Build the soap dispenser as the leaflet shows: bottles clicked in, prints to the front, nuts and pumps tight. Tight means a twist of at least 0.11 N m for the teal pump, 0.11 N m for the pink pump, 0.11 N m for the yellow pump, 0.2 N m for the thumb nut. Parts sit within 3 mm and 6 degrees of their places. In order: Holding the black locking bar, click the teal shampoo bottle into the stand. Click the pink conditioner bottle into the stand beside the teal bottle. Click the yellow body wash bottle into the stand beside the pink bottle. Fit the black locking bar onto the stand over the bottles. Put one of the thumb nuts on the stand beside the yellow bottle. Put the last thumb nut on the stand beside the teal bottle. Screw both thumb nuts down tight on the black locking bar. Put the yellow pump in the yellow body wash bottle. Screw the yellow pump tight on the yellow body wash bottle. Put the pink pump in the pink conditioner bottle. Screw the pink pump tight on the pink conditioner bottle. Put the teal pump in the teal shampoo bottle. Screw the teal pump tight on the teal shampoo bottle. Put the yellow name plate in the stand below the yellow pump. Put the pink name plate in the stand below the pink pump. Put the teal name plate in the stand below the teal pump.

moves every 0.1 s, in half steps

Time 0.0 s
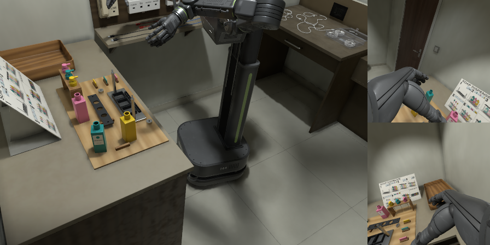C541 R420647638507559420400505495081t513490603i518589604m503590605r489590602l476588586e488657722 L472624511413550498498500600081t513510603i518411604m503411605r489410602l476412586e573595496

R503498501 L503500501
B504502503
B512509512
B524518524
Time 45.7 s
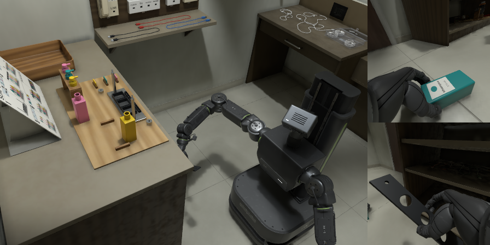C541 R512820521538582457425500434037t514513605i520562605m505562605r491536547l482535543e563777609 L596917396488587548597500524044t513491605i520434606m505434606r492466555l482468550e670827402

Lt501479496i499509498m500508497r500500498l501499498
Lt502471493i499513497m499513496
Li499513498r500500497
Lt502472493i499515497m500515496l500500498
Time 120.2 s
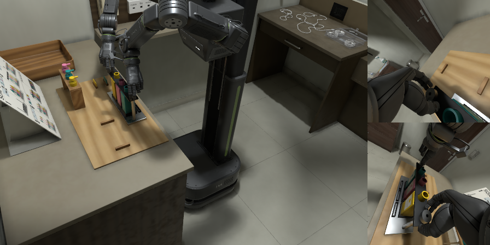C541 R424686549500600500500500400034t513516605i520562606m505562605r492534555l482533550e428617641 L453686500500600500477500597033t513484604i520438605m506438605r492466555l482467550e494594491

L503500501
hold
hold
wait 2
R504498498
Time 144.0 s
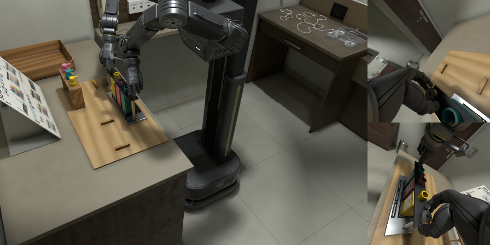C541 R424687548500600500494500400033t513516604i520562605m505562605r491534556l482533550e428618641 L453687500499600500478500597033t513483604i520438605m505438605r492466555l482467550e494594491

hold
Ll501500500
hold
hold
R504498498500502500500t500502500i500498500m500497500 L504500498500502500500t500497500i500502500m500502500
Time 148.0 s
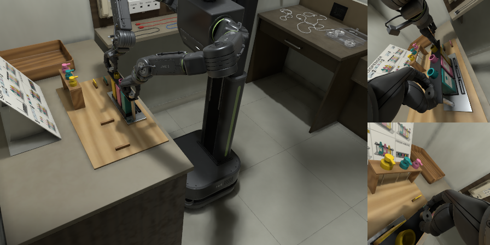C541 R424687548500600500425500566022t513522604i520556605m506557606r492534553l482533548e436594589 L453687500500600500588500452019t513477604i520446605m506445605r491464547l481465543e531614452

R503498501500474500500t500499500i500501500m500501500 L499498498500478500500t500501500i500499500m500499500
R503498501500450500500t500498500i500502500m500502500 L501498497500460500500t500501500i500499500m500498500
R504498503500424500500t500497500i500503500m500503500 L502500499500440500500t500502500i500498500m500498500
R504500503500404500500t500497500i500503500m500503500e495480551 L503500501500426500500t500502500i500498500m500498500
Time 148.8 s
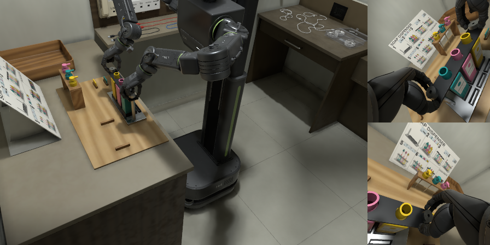C541 R425687548501600501402501479032t513517604i520562605m506562606r492534554l482533549e430597610 L453687499501600501597499526031t513482604i520438605m506438605r491464550l481466546e525618453

R498498505498388501500t500499500l501500501e468608658 L500498504500396500500t500501500r500501503l501502503e408458554
R499498503496392502500l501499501e487600637 L502498504500398500500r500499503l501501502e401426577
R499498503496402502500e500582608 L504498500499392498500r500500502l501501502e400410598
R499498503496410502500 L504498500497386499500e402406617
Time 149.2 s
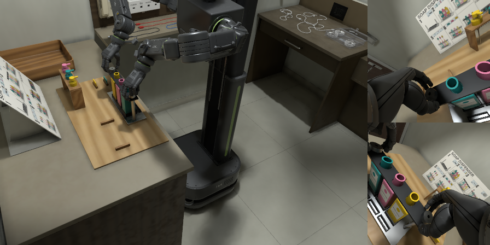C541 R425687548500600501435501424033t513517604i520562605m506562606r492534556l482533550e426613634 L453687500500600502564499577033t513483604i520438605m506438605r492465553l482467549e509608464

R499498503498422501500e508532549 L504498498496382497500r500500501l500500501e412410632
R500498500497432499500 L504498498497384499500r500500501e425424632
R500498500497442499500 L502496499497396499500e444446612
R502498499497448499500e502508508 L503496501500414500500e459472583
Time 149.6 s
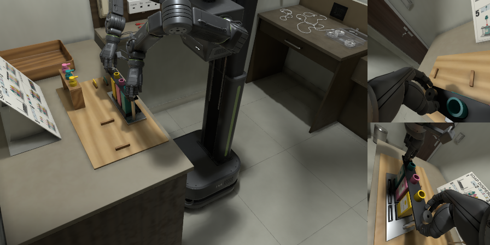C541 R424687548500600500473500404033t513517604i520562605m506562606r492534556l482533550e428616641 L453687500500600500501500600033t513483604i520438605m506438605r492466555l482467550e496595485

R502498499500450500500e498520505 L503496501500444500500r500501501
R503498496500454500500
R502498499500468500500
hold
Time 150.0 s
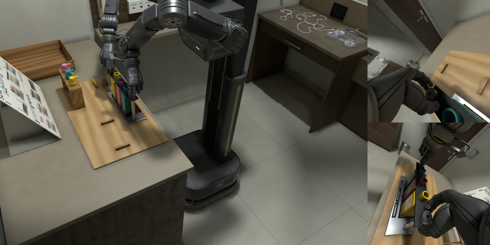C541 R424687548500600500497500400033t513517604i520562605m506562606r492534556l482533550e428619642 L453687500500600500477500597033t513483604i520438605m506438605r492466555l482467550e494593491

hold
hold
hold
R504500498500502500500t500502500i500497500m500496499 Lt500497500i500503500m500503500
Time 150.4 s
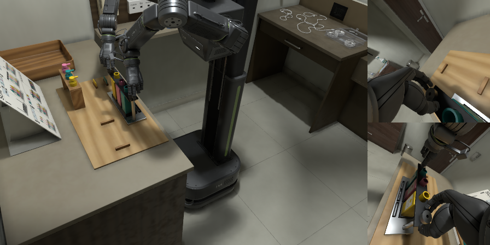C541 R424686548500600500502500400033t513517604i520562605m506562606r492534556l482533550e428619642 L453687500500600500477500597033t513483604i520438605m506438605r492466556l482467550e494593491

Rt500504500i500495500m500494499 L502500499500502500500t500495500i500505500m500505500
R504500498500504500500i500495500 L504500498500504500500
R504498498501508502500t500504500i500496500m500496500 L504500498500508500500t500498500m500502500
R504498498501524502500t500503500 L504500498500530500500t501487497i499505499m499505498r500500499l500500499
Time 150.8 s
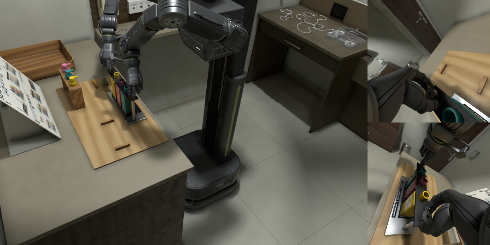C541 R424687548500600500498500400023t513521604i520556605m506557605r492534556l482533550e428619642 L453687500500600500480500598025t513480605i520443605m506443605r492466556l482467550e494593491

R504498500501542502500t501512497i499493498m499494498r500500499l500500499 L504500498500556500500t503468487i498514495m499514494r500500498l500500498
R504498500500558500500t503530488i498484495m499485494r500500498l500500498 L503498496500586500500t506455473i497522491m499521489r500500497l501500498e532486465
R504498498500570500500t506542476i497477490m499477488r500500497 L503498496500608500500t505458475i497518492m499517491l501499498e549502431
R503498496500582500500t505535481i497480491m499479489l501500498 L505498496500622500500t503464481i498516494m499516492r500500498l501499498e562512411
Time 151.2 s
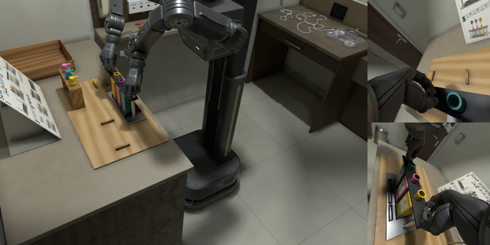C541 R424687549500600501464501407015t512526603i524552604m503555605r492534553l482533548e428619641 L452687500500600500531500595016t516475604i519447604m505446603r492466553l483467547e498592486

R501498497500594500500t504531485i495483493m500480491r500500498l501500498 L503498496501628502500t501468486i498512496m498514495r500500498e579532390
R502496495498604501500t504524490i493488496m503487495r500500498 L505498497501628502500t497475490i499510497m501510497r500500498l500500498e595560374
R501496497499610503500t503516495i496490497m504491497r500500498l500500498e480500423 L504498498501628502500t495482494i499506499m500507498r500500498l500500498e612592366
R501498497499606503500t502510497i498493498m503493498r500500498l500500498e484476408 L503498496501624502500t494488496i499504499m500505498r500500498e615606382
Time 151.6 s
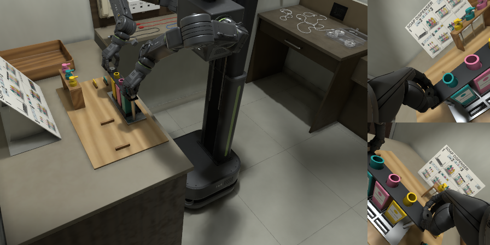C541 R424687548501600500417501444017t512525604i522554605m504555605r492533551l483533546e425620634 L452687501501600501588499547017t516476604i520446605m505445605r492467550l482466545e513600466

R501498497500600500500t501507498i497494498m502495498r500500498e492450393 L503498496499620503500t494492498i500503500m500503499r500500498l500500498e608594410
R502498499500602500500t501505499i497496499m501496499r500500498l500501498e509416372 L502500495499608503500t495494498i500501499m500502499r500499498e586566442
R503498501502610499500t502504499m501497499r500501498e529394354 L502500495499596503500t495496499i499500500m500502500l500499499e561542465
R501498502503618501500t502502500i498497500m501497499e548392347 L502498495501580502500t496497499i500499500m500501500e539524480
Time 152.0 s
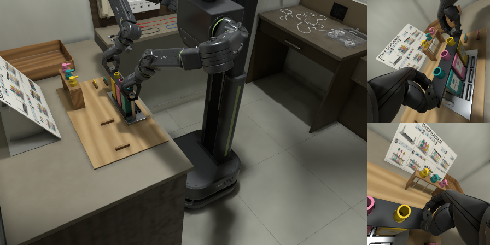C541 R424687548501600499400501503019t512523604i521555605m505556605r492534549l482534544e425609614 L453687501501600499599498486020t514477604i520445605m505444605r492466548l482466544e528613453

R502498504503620501500t502501500i499497499m501497499r499502500l500501501e560406355 L500498496502566504500t496495499m500502499r500499500l500499501e525520488
R504498503503610501500i499497499m501498499r499501502l500500502e563426375 L501498497503554501500t497490497i500503499m500505498
R503498501503590501500t502501500i499497499e558446402 L499498498501546502500t498489497i499505499r499499499l500499500
R503498501500558500500m500499500r500500503l500499502 L499498498501530502500t498487496i499506498m500507497l500500499
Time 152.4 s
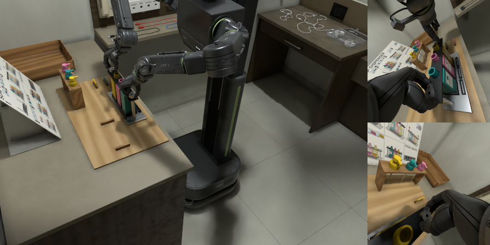C541 R424687548500600500417500555021t512522604i520556605m506556605r491535550l482534545e435595592 L453687500501600500591499458020t514477604i520444605m505444605r492465548l482465544e531614452

R503498501500530500500e520486468 Lt498484495i499508498m500508497
Rt502504499m500498499 Lr500499499l500500499
Rt501504499 Lt498483495i499508498m499509497
Rr500500499
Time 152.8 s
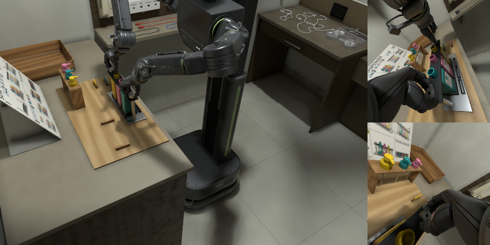C541 R424687548500600500425500566021t512522604i520556606m506556605r492535551l482533547e437593588 L453687500500600500588500452019t514477604i521445605m505445605r491464547l481465543e531614452

Ri500496499 L500498500t498484495i499507498m499508497
Rt501506499i500495499m499496499l501501499 Lt498487497i499505499m500506498
Rt501507499i499494499r500500498l501501498 Lt498490497i499504499m500505498
L501500502t497491498i499503500m500504499
Rm500496499r500500498 Li499503499
Rt502507498i499494498r500501498l500501499 Lt498491498
hold
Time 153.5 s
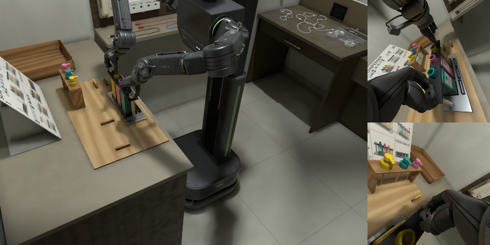C541 R424687548500600500425500566020t512523604i520556606m505555605r492535549l482534545e437593588 L453687500500600500588500452020t513477604i520445605m505444605r491464547l481465543e531614452

L501500502
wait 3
R501498502500498500500t501505499i499496499m500497499 L500498500t499493499i500502500m500503499
R501498502500494500500t500501500i500499500m500499500 L499498498500496500500t500498500i500501500m500501500
R503498501500474500500t500499500i500501500m500501500 L501498497500478500500t500501500i500499500m500499500
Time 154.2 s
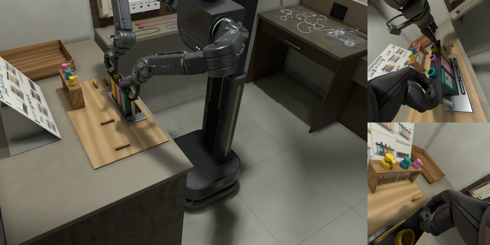C541 R424687548500600500423500564021t512522604i520556606m505555605r492536548l482535544e437592588 L453687500500600500589500454021t513478605i520445605m505444605r491464547l481465543e531614452

R503498501500452500500t500499500i500502500m500502500 L502500499500458500500t500501500i500499500m500498500
R503498501500424500500t500498500i500502500m500502500 L503500501500440500500t499502500i500498500m500498500
R503498501500402500500t500497500i500502500m500503500 L503500501500426500500t499503500i500498500m500498500
R504500503500390500500t500495500i500505500m500506500r500500501l500500501e467510590 L500498500500412500500t500505500i499495500m500495500r500500501l500500501
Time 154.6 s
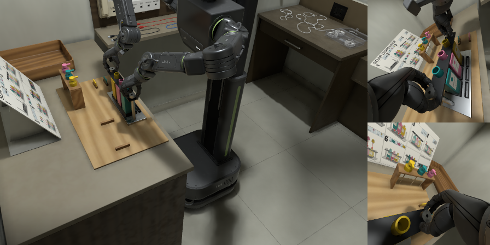C541 R424687548500600500405500531025t512520604i520558606m505558606r492536548l482535544e437590594 L453687500501600500598499482025t513480605i521442605m505442605r491464547l481465543e531616452

R505500502499384498500i500504500r500499504l500500502e445550627 L500498500498400501500i499495500r500502503l501502502
R503500501499384498500r500500503l500498504e436586656 L499498503499394503500r500502505l501503503
R499500503497384499500m500501500r500500503e447606666 L498498505498392501500i500499500m500499500r500501503l500501503e418492536
R498500505496388502500r500498503l500499502e468608658 L498498505500396500500r500500502l500500503e406458555
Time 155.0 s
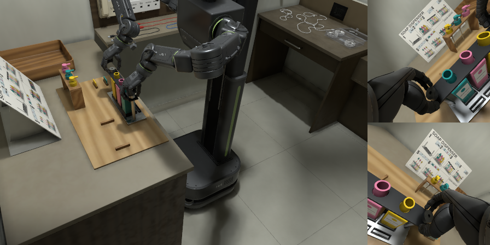C541 R425687548501600501411502455033t512517604i520562606m505563606r492535552l482533548e428601617 L453687500500600501588499548034t513483605i520437605m505437605r492466551l482467546e522618455

R498498505496392502500r500498503l500500501e488600638 L502498504500398500500r500500502l500500502e401428577
R500498504496402502500r500499503l500500501e502576607 L504498503497394499500e400408598
R499498503498410501500l500500501e508554578 L504498500497386499500l500500501e402404617
R501498502498422501500e508534549 L504498498497382499500r500500502l501500501e411408630
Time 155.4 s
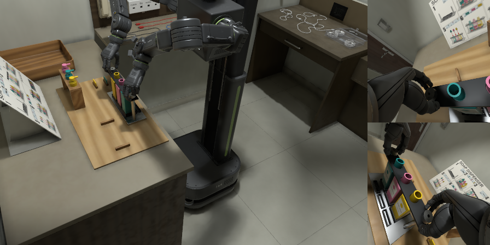C541 R425687548500600501445501416033t512516604i520562606m505563606r492534555l482533549e427615637 L453687500500600501550499587033t513484605i520438605m505437605r492466553l482467548e505605469

R500498500497432499500l501500501e505524531 L504498498497382499500l501500501e426424630
R500498500497442499500 L504496498499396498500l501500501e444446612
R501498497497446499500 L503496501499414498500r500500501l500500501e461472582
R501498497500450500500 L503498501500444500500r500500501l500500501
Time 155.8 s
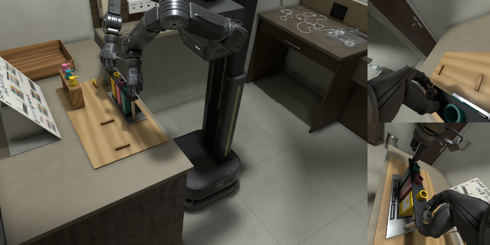C541 R424687549500600500484500401034t512516604i520562606m505563606r492534556l482533550e428617641 L453687500500600500484500599034t513484605i520438605m505437605r492466555l482467549e495594488

R502498499500456500500
R504498498500470500500
hold
hold
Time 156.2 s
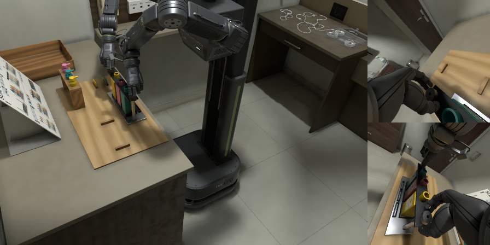C541 R424687548500600500501500400034t512516604i520562606m505563606r492534556l482533550e428617641 L453687500500600500477500597034t513484605i520438605m505437605r492466555l482467550e494594491

hold
hold
Rt501502501i500496500m500497500 L502498499500502500500t500496500i500503500m500503500
R502498499501502502500t501505501i500494500m500494500 Lt500494500i500505500m500505500
Rt500505500i500494500 L504498498500504500500i500505500m500505500
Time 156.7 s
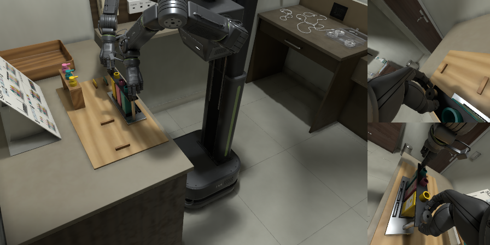C541 R424687548500600500501500400029t513518605i520559606m505560606r492534556l482533550e428617641 L453687500500600500477500597029t513481605i520440605m505440605r492466555l482467550e494594491

R504498498500508500500t500503499i500498499m500498499 L504500498500508500500t500498500i500501500m500501500
R504500498500522500500t501515496i499492498m500493498r500500499l500500499e499512507 L503500496500530500500t501486496i499506498m500505498r500500499l500500499
R504500498500542500500t502525491i498487496m500488495r500500497l500500498 L503500496500556500500t503471489i498513496m499512495r500500497l500500498
R502500499500558500500t504535484i498482494m499483493 L504498498500586500500t504461480i498519493m499517492l501500498
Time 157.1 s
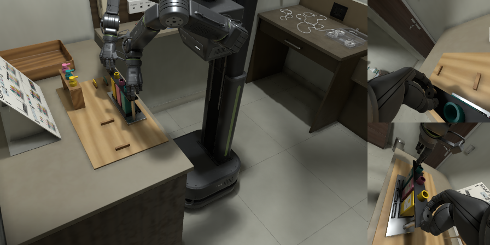C541 R424687549500600500485501401018t513524604i520554605m505556605r492534554l482533548e428618642 L452687500500600500499500600019t514477604i519445604m505445604r492466553l482467549e495593490

R502498499500570500500t505536481i497481492m499481491l500500498 L505498496500608500500t503465483i498514495m499513494l501499498e548500433
R501498497500582500500t504531485i498483493m499483492r500500498l501500498 L505498496500622500500i498515494m500513494r500500498l501499498e562512411
R501498497501594502500t503524490i498487496m500487495r500500498 L503498496500626500500t500470487i498513496m500512496r500500498e579534386
R502498499501604502500t501517494i499490497m500490496r500500498l501501498 L504498498501628502500t497475490i499510497m501509497r500500498l500500498e596562371
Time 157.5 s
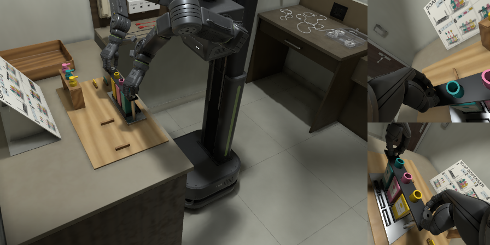C541 R424687548501600501440501420017t513525604i521554605m505556605r492534552l483533546e427620639 L452687500501600500564499577017t517476604i519446604m504446604r492466551l483466546e504593477

R502498499499610503500t500512496i498493498m500493497r500500498l500500498e481496423 L504498498501628502500t495481493i500507498m501505498r500500498l500500498e612590366
R502498499498608501500t500508498i499495499m500495499r500500498e484474406 L504498498501626502500t494487496i500505499m501503499r500500498e618604380
R501498502498602501500t499505499i499496499m500496499r500500498l500500498e494448392 L503498496499620503500t494491497i500503499m500502499r500500498l500500498e610592409
R501498502500604500500t500503499i499497499m500497499r500501498e509418372 L502498495499608503500t495494499i500502500m500502500r500499498e587566441
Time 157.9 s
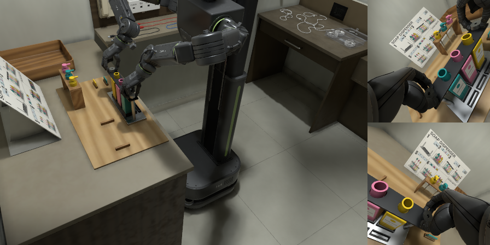C541 R424687548501600499404501471020t512524604i520555605m506557605r492534549l482534544e424617625 L453687501502600500599498514019t514477604i520445605m505444605r492466549l482466544e522608457

R502500504503610501500t501502499i499498499m500497499l500501500e527396355 L502500495501596502500t496495499i500501500m500501500l500499499e561542465
R500498504503618501500t501502500r499501500e545396351 L501498497502580504500t496494499m500502500e538524482
R500498504503620501500t501506499i499495499m499495498l500500501e555414362 L501498497502566504500t497493498i499502499m500503499e524518489
R502498504501608502500t501513496i499491498m499492497e556436383 L499498498502554504500t497495498i499501499m500502499
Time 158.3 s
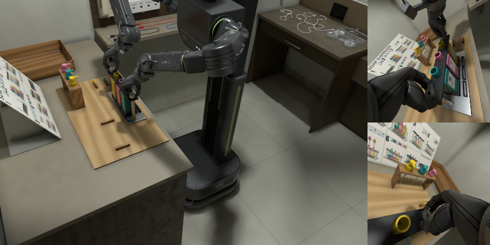C541 R424687548501600500408501538020t513523604i520556605m505556605r491535549l482534544e429600601 L453687500501600500595499468020t514476604i520444605m506443605r492465548l482465543e530614452

R504498503501588502500t502523491i498487496m499488495e552452407 L499498498501546502500t497497499i499501500m500501499r500500501l500500501
R504496503501556502500i498487496r500501499l500501499 L497498499501530502500t497496499i499503500m500503499r500500502
R504496503500528500500t500520493m500490496 Lt498489497i499506499m500506498
Rt500517495i498489497m500491497 Lt501479493i499511497m499509497
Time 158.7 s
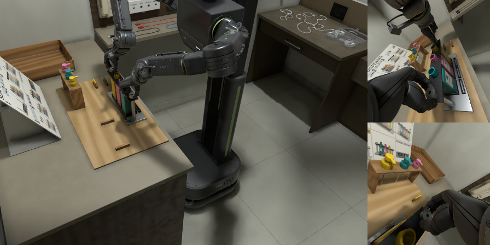C541 R424687548500600500425500566018t514524604i520555605m505556605r491536548l482535544e436594589 L452687500500600501588500452019t511477604i520444605m506445604r492465550l482465544e531614452

Rt499514496i498491498m500492498r500501499 L502498504t503480493r500499499
Rt499511497i499493498m500494498r500501499l500500499 Lt503481494r500499498l500500499
Rt499508498i499494498m500496498 Lt503485496i499507498m500505498
R502498504500500500500t499506498i499495498m500496498 Lt503490497i499506498m500503499r499500498
Ll500499499
Rm500496499
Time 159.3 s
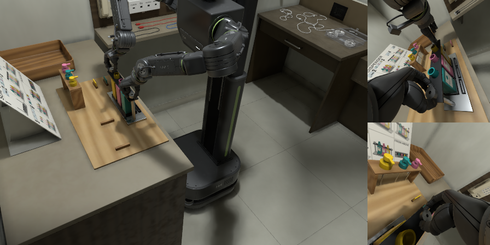C541 R424687548500600500426499567020t513523604i520555605m505556605r491536547l481535543e436594589 L453687500500600501588500452019t511476604i520444605m505446604r491464547l481465543e531614452

Rt499508498i499495499 Lt503489497
R502498504500500500500
hold
Lt504489498
hold
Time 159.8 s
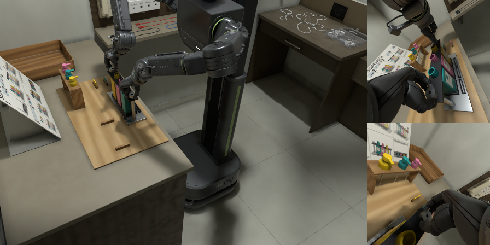C541 R424687548499600501426499567020t513523604i520555605m505556605r491536547l481535543e436594589 L453687500500600501588500452019t512476604i520444605m505446604r491464547l481465543e531614452

Rt499506499i499497499m500497499 Lt503492498i499505499m500502499
R504498503499496498500t500502500i500499500m500499500 Lt501498499i500501500m500501500
R504498503499488498500t500499500i500501500m500501500 L502498504500494500500t500501500i500499500m500499500
R504498503499468498500t500499500i500501500m500502500 L502498504499476498500t500501500i500499500m500499500e502516495
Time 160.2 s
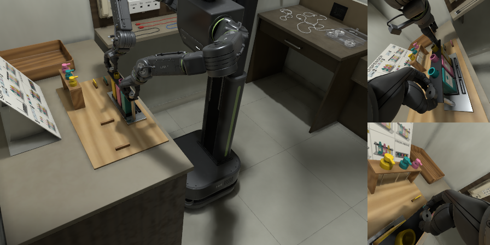C541 R424687548500600501425499566022t513522604i521556606m505556605r491536547l481535543e436594589 L452687500500600501588500453021t512478604i521444605m505445605r491464547l481465543e531614452

R504498503499444498500t500498500i500502500m500502500 L504498503499456498500t500502500i500498500m500498500
R504500503499418498500t500497500i500502500m500503500 L503500501500438500500t500502500i500497500m500497500
R501500502500400500500t500495500i500505500m500504500r500500501l500500501 L501500502498424501500t500505500i500495500m500495500r500500501l500500501
R503500501500390500500t500496500r500498503l500499503e477502584 L499498503498410501500t501504500m500495500r500500503l500501502
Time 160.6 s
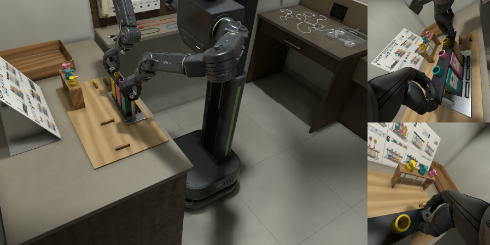C541 R424687548500600501402500521029t513518604i521560606m505560605r491536548l481535543e435591595 L453687500501600500599499489029t511481604i521440605m505440605r491464547l481465543e531618451

R503498501499386498500i499503500r500498506e461532615 L499498503499398503500i499496500r500501503l501502505
R504500503497384499500t499499500m500501500r500499503l501498505e450570647 L498498501499394503500r501502505l501501503e430500526
R502498504497384499500l501500503e452596662 L499498503499394503500i499500500r500500503l501501504e417466544
R500498504496386502500r500500502e467604657 L500498504500396500500r500499503l501501503e403434566
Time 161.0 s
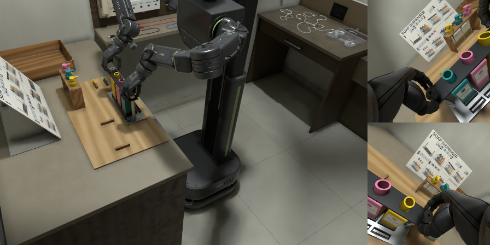C541 R425687548501600501408502462033t513517604i520562606m505562605r491535552l482533547e428600617 L453688500500600501591500542033t512483604i520437605m505438605r492466552l482466547e521618455

R497498504496392502500r500500502l500500501e487598637 L502498504499396498500i500501500r500500503e398414583
R497498504496402502500l500500501e498582609 L503498501499392498500r500500502l500500501e400404602
R499498503498412501500r500500502l500500501e504566580 L504498498497386499500l500500501e404404620
R501498502498422501500l500500501e507542552 L503498496497382499500r500501501e414412633
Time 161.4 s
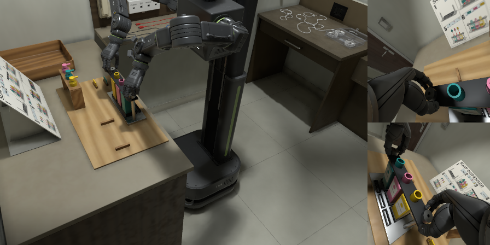C541 R425687548500600501451501413033t512516604i520562606m505562605r491535554l482534549e427614637 L453688500499600501540499592034t512484604i520438605m505438605r492465554l482467550e504603470

R500498500497432499500 L503496496496384497500m500500501e429434626
R499498498497442499500r500499501e504516518 L504496498497396499500e446458602
R501498497497448499500 L502496499500416500500t505490499i499504499m500503499e462474580
R501500497500452500500 L502498499500448500500t503498500i500501500m500501500
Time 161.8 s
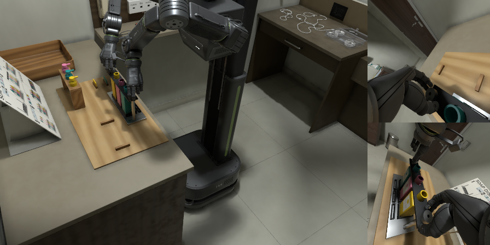C541 R424687549500600500481500402033t512516604i520562606m505562605r492534555l482533549e428617641 L453687500500600500488500599032t512483604i520438605m505438605r492466555l482467550e495594489

R502498499500456500500
R504498498500470500500 Lt500503501
L504498498500498500500m500499500
R504498500 Lt500501500
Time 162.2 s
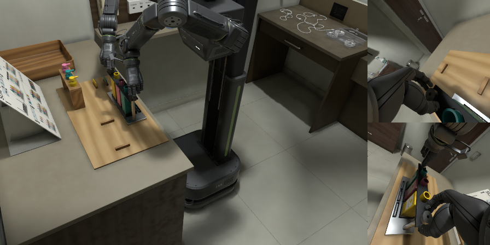C541 R424687548500600500501500400033t512516604i520562606m505562605r492534555l482533549e428618641 L453687500500600500477500597033t512484605i520438605m505438605r492466555l482467550e493593492

hold
hold
Ri500499500m500499500l501499501 Lt500499500
Rt500505500i500494500m500495500 L502500499500502500500t500495500i500505500m500505500
R502498499500502500500
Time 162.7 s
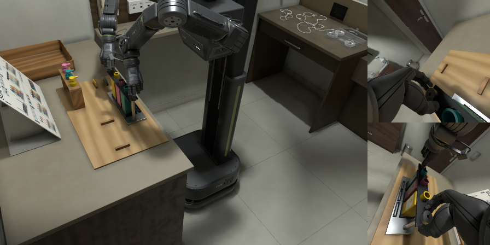C541 R424687548500600500501500400031t512517604i520560606m505561605r492534556l482533550e428618641 L453687500500600500477500597031t512482604i520439605m505438605r492466555l482467550e493593492

R502498499500504500500t500505500m500495500 L502500499500504500500t500495500i500505500m500505500
R502498499501508502500t501505499i500497499m500497499 L504498498500508500500t501495499m500502499
R504500498501524502500t502520494i499489497m499490496r500500498l500500498 L504498498500530500500t503477493i499509497m500509496r500500498l500500499
R504500498501542502500t503530487i498484494m499484493 L504498498500556500500t505461481i498518493m499517492l501500498
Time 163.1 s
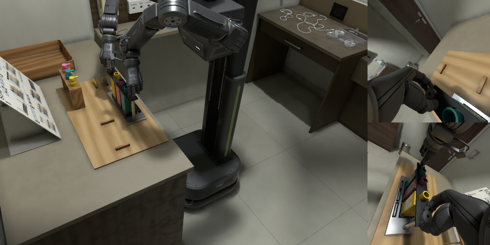C541 R424687548500600500498500400021t513522604i520556605m505557605r492534556l482532550e428617641 L452687500500600500481500598024t512480604i520444605m505443605r492466555l482467550e494593491

R504500498500558500500t503529487i498484494m499484493r500500497l501500498 L503500496500586500500t506456474i497521491m499519490r500500497e531488463
R504498498500570500500t503527489i498485495l501500498 L503498496500608500500t505463480i498516493m499514493l501500498e547504427
R502498499500582500500t502523491i498486496m500485494r500500498 L503498496500622500500t504465483i498517494m500513495r500500498l501500498e562514407
R502498499500594500500t502518494i498489497m500488496r500500498l500500498 L503500496503626501500t502471488i499513496m501510497r500500498e580538383
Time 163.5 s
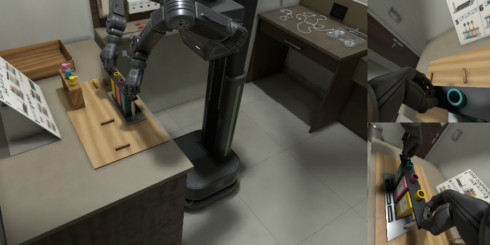C541 R424687548501600501458501409017t513526604i521554605m505557605r492533553l483533547e427618640 L453687500501600500540500592017t514477604i520446604m504448603r492466552l483467547e501592482

R502498499499604503500t501512496i498492498m500491497r500500498l500500498 L502498499503628501500t500477491i499510497m501506498r500500498l500500498e599566367
R500498500499610503500t501508498i498494498m500493498r500500498 L500500500501628502500t499483494i498507498m501502499r500500498l500500498e612592366
R500500500499606503500t500505499i499496499m500494499r500500498l500501498e484484408 L502500499499626503500t498488497i499505499m501501500r500500498e618602380
R501500502500600500500t500504499i499497499m500496499r500500498e492456393 L502498499500622504500t498491498i499503499m501500500r500500498l500500498e609590411
